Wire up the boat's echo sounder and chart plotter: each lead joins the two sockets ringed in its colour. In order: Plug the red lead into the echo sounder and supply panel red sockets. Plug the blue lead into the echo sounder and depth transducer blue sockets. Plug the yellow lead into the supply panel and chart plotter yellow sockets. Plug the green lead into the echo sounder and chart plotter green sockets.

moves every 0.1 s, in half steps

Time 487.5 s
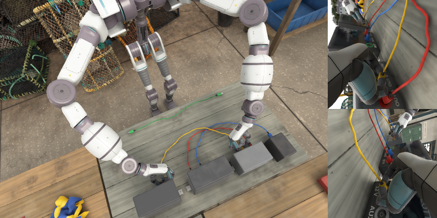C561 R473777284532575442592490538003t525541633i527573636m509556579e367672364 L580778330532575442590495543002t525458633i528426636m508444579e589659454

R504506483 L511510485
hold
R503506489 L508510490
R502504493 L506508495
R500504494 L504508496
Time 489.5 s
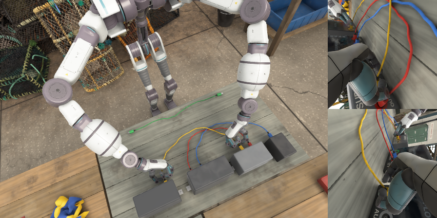C561 R471779289528574439592497539008t524537633i526578636m509554587e363670366 L579781336539573444590480538009t525463633i527422636m508445584e589654453

Rm500500506 Lm500500507
Lt499499500m500500507
hold
L499500501m500500503
hold
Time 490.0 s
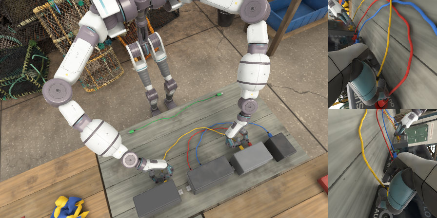C561 R471779289528574439592496539008t524538633i526578635m509554592e363670366 L578781336539573444591480538008t524462633i526422635m508445592e588654453

L499502501
Lm500500501
hold
hold
Rt500503500i500497500 L494494500t500497500i500504500
R499502501t500505500i500495500 L492488500t500496500i500505500
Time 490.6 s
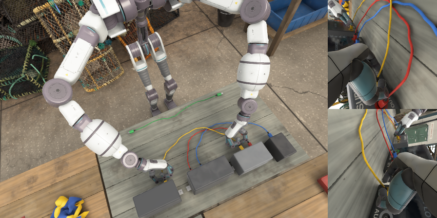C561 R471779289528574439592496539006t524539633i526577635m509554592e363670366 L578781336539573444591480538006t524461633i526423636m509445593e589654453

L493490498t500496500i501505500
Rt500504500i500495500 Lt500497500i501505500
Ri500495500 Lt500497500i501505500
Rt500503500 L500500500t500497500i500505500
R501500499t500503500i501495500 Lt500497500i500505500
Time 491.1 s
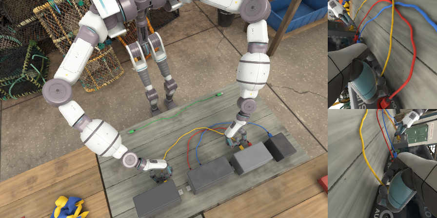C561 R471779289528574439592496539000t524544633i527569635m509554592e363670366 L577780336539573444591480538000t524456633i527431636m509445593e588653453

R502500496t500504500i501495500 L502500496t500496500i500505499
R503496494t500504500i501495500 L506500495t500496500i501505499
R503494489t500500499i501495499 L512500492t500501500i501502500
R505494485t500505497i501495497 L513500488t500496498i501505498m500500499
R507500478t501516491i502486491m500500497 L512504484m500500497
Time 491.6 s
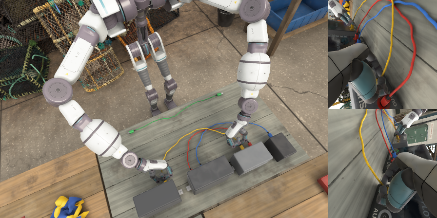C561 R471778289528574439592496539000t525545633i528565635m509554592e364670365 L578779335539573444591480538000t525455633i528434635m509445593e588653453

R508504474t503525486i504479485m500499496 L511506479
R509506471t503527485i504477484 L511506476i501504498m500500497
R510504467m500500496 L511504474t500495499i501505498
R510506469m500500496 L513506472t500494498m500500498
R509502471i504477486m500500496 L516504472i500506498
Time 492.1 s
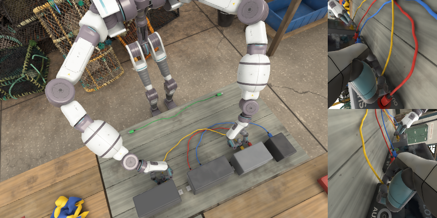C561 R472779287529574439592496539000t526547631i528565633m509553586e366671365 L579780333539573444591480537000t526454632i528434634m509445589e586654450

R509502471m500500496 L519506470t499494499
Rm500500496 L519508470t499493499i501507498m500500499
Rm500500496 L517506474t499493498
R505502479501500501500 L514504482t499492498i501508497m500500499
R502500490m500501498 L510504491
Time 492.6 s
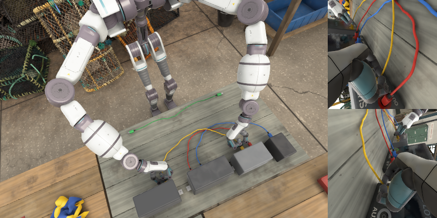C561 R472779287529574439592497539000t526547631i529565633m509553580e366671365 L579780333539573443591480537000t526454631i528433634m509445587e586654450

R500500494 L506504495
R499500499m500502499 L504502499t499491497i502510496m500500499
L504502499
Rm500501499 Lt500490496i502511495m500500498
Ri505477484 Lt500489496
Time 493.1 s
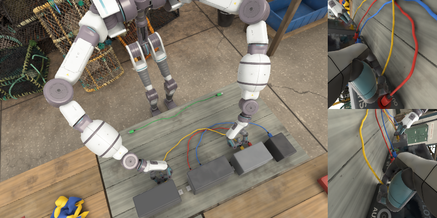C561 R471778287528574439592497539000t526547632i528566634m509556579e365670365 L579780334539573444591480538000t526454632i528433635m509445586e587653451

Li502512494
Rt503524486i505477485
Rt501516491i503486491m500499503 Lt499495497i501505496m500500502
R502498496t500499498i500504498m500500507 L503500494t498506502i497493500m500501505
R502496496t499487501i498517501m500499512 L503498494t498514503i496484501m500500507
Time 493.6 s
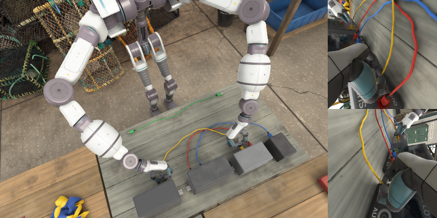C561 R471778287528575440592497539000t525546631i528568633m509555583e365669365 L579780334539573444591480538000t526455632i528430634m509446588e587653451

R499490499t499484502i498519502m500500511 L500492497t498516503i497483501m500500506
R494464511t499484503i498516502 L490466509t499511501
R484440530500504500500t499494501i499505501 L477440526500496500500t499503499i499496500
R478430547500522500500m500500501 L469432544498478504500
R473448562500542500500t500502499 L467450559498460507500
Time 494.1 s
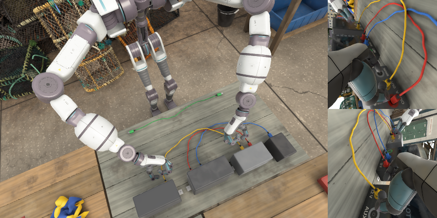C561 R468768293522574437595497530018t524531634i525585636m509555592e358661367 L575769339544573448587482546017t524468634i525416635m509446593e590645456

R465470575500552500500 L471472575498448507500
R460478582500554500500 L477478585495444507500
R447488591500556500500 L481484601494444505500e561574606
R438490599499556501500 L481490614493444504500e548566594
R430494604499556501500 L480494624491446502500e534556580
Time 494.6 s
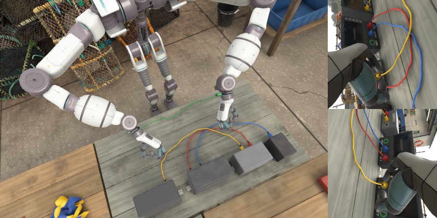C561 R454763316490575434598497482017t524532633i525584636m509555593e339663377 L570765365560574470555488582016t524468633i525416635m509446593e605658481

R424504607500554500500 L481502631491446502500e527554572
R422508605499554501500 L485508632491448502500e519548563
R420512605499552501500 L489514634491448502500e513544553
R420516602499552501500 L492518634493448501500e508546544
R417520599500554503500 L490520633494446500500e504550534
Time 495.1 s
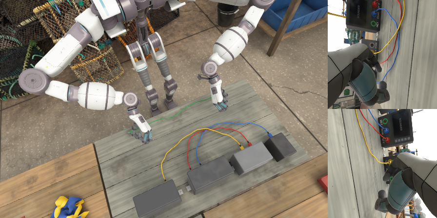C561 R432765344463575445580496440017t524532633i525584636m509555593e331669383 L567767400566575494514496599016t524468633i525416635m509446593e611670497

R420524594500556503500 L491526624494444500500e499554520
R426528585500556503500 L493530614493444498500e493556507
R440536568500554503500 L495538593494446497500e488558492
R457538547500550503500 L498538569494450497500e483556481
R474540528500538503500 L499540541497462497500
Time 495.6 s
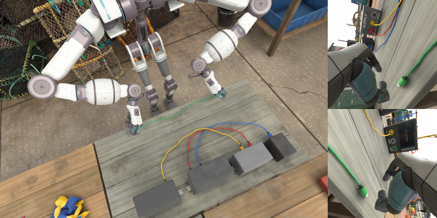C561 R416772363443575467545496411017t524532633i525584636m509555593e334678382 L565774425563575519469503595016t524468633i525416635m509446593e609684501

R486536515501526504500 L499536520500476497500
R496522504 L498522507500488497500
hold
hold
L500502500
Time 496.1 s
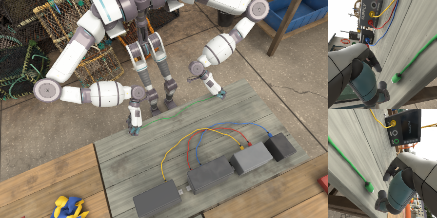C561 R415776364439574472538497408017t524532633i525584636m509555593e339682380 L565777427563574524461503592016t524468633i525416635m509446593e607689498

hold
hold
hold
L501502499
hold
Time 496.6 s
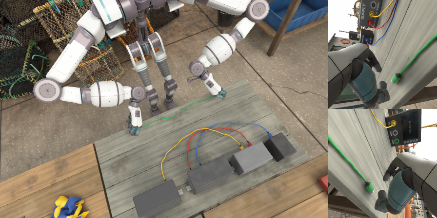C561 R415776364439574472538497408017t524532633i525584636m509555593e339682380 L565778427563574524461503592016t524468633i525416635m509446593e607689498

hold
hold
R499516501i500499499 L494514503500510500500t500499499i500501499
R500532503499500499500t500502499i500496498m500500499e513512496 L488528505500518500500t501495498i501505498m500500498
R498546504t500500501i500498499m499500500e517518495 L488542508500520500500t500498499i500502499m500500499
R501544501t500501500i500498500e517518495 L493544504499516501500t501495499i501505499m500500497
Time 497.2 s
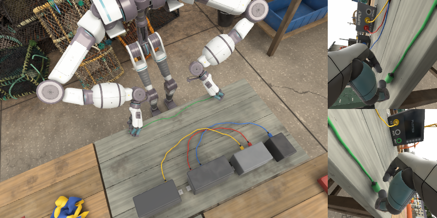C561 R414783364439574472538496408015t524533633i526582634m508555592e341684379 L563784428565574517472503596012t524465632i526419634m509446592e607690499

R499540501i500501501m500500501 L496542504499510501500t500502501i500498501m500500501
R500528500 L499528501
R500516500 L500514500500502500500
L500506500
hold
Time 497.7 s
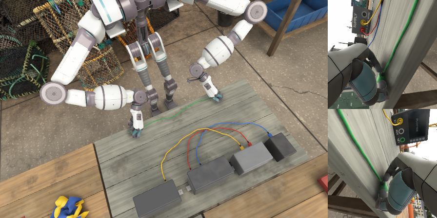C561 R414788364439574472538496408014t524534632i526583635m509555593e343687379 L563789428565574514475503597014t524465632i526417635m509446593e606692500

Rt501499501
Rt501501501i500498500 Lt501500501i500501501
Rt501504501i501495500 Lt500496501i500504501
hold
Ri501495500 Li501505500
Rt501502500i501495500 Lt501498500i501505500
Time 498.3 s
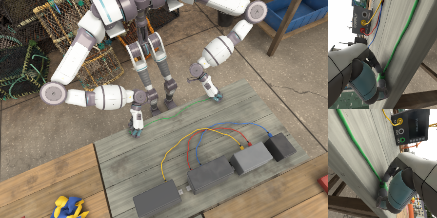C561 R414787364440574472538496408009t524537633i526579635m509555593e343687379 L563789428565574514475504597009t523462633i526420635m509446593e606692500

R500504500 Li501505500
Rt500502500i500495500 Lt501499500i501505500
Rt500502500i500495500 Lt501498500i501505500
Rt500503500 Lt500497500i500505500
Rt501504500i501495500 Lt500497500i500505500
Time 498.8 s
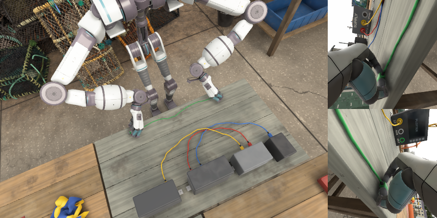C561 R415787364440575471538496408004t524540633i526576636m509555593e343687379 L563788427565574514475504597004t524459633i526424636m509446593e606692500

Rt500504500 Lt500501500i500502500
Rt501503498i501495498m500500499 Lt501497498i501505498m500500499
Rt501507496i502491495m500499496 Lt501492496i502510495m500501496
Rt502512494i503486493 Lt502487494i503513493
Rt501511495i502487494m500500496 Lm500500496
Rt501512495m500500496 Li502513495m500500496
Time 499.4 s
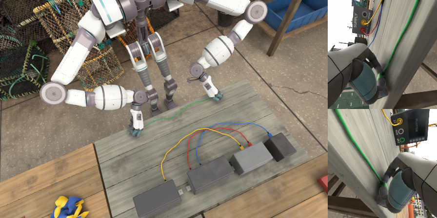C561 R415787364440575471538496408001t524542633i527574635m509554589e343687379 L563789428565574514475504597001t524458632i527426634m509446589e607692500

Ri502486494m500500496 Lm500500496
Rm500500496 Lm500500496
Rm500500496 Lm500500496
hold
R499504501m500500496 Lt502488494m500500496
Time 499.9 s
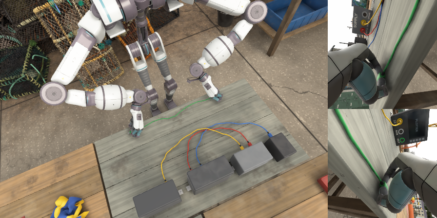C561 R415787364440575471538496408001t524542633i527574635m509554583e343687379 L563788428565574514475504597002t524458633i527426635m509446582e606692500

hold
R497500500 L500500500
R500476494501494501500t502512494m500501498 L496476490500506500500m500498498e504482496
R504448483500484500500 L490448477500514500500e509464495
R510430464500466500500t501508496i502490495m500502498 L479430449500528500500e510448491
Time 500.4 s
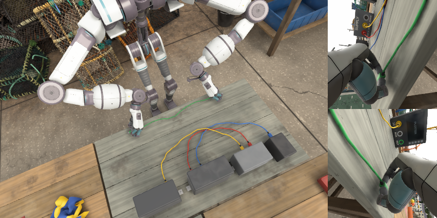C561 R415782363441574469543496410002t524542633i527574636m509555579e340684380 L562784425566574511479504598003t524458633i527426635m509444579e608689499

R513436448500452500500t501507497i502492496m500501499 L465436429501542499500t501491496i502509496e509446483
R516444429500444500500t501508496i502491495 L457444404500550500500t501493497i501507497e503446470
R521454416500444500500t502510495i502489494 L453454389500552500500t501491496i501508496e498450459
R525462405500446500500t502511495i502488494 L453462376500550500500t502490495i502510495e493454447
R526472401501448499500t502512494i502487493 L451472371501546501500t502489494i502511494e486460440
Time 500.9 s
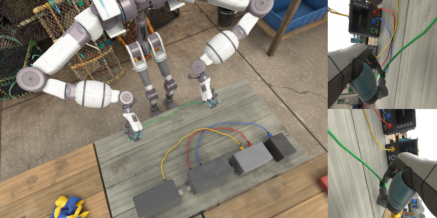C561 R421769344459574446578497437003t524542633i527574635m509556578e324670389 L552770400566574485520503598003t524458633i527426635m509444578e607676490

R526476398500450497500 L453476367500544503500t502487494i502512494e481464437
R528476397500450497500 L454478366500544503500e478464437
R528486397501452499500 L456486367500544503500e474468435
R530486392501452499500 L459488365499544501500e468468432
R530492390500452497500 L463490361499544501500e464470430
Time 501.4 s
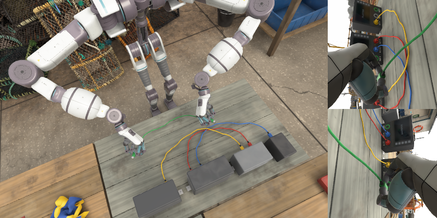C561 R429764318485574434597497474003t524542633i527574635m509556578e321663391 L540765365555574462554503584003t524458633i527426635m509444578e601667472

R531496388500450497500 L466496361500544503500e460474429
R533500384501448499500 L472500361500548503500e454476425
R534498383500446500500 L479502363500550503500e447474424
R533500390500446500500 L489506375500550503500e444480426
R530506402500448500500e595496438 L499508391500546503500
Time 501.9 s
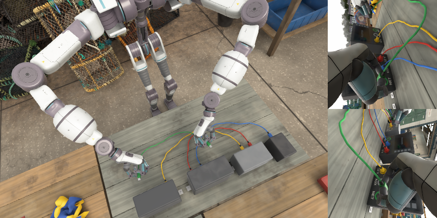C561 R439763289516574434598497520003t524542633i527574635m509556578e338656377 L533765330535574443583503555003t524458633i527426635m509444578e588660453

R525508426501462499500e576520456 L507510418499536501500
R517512453503476500500e551530473 L510508442500522500500
R510502475500490500500 L507502472500510500500
Rt501509496i502490495 L502502493t502491496i502509496
Rt501507497i502492496 Lt501493497i501507497
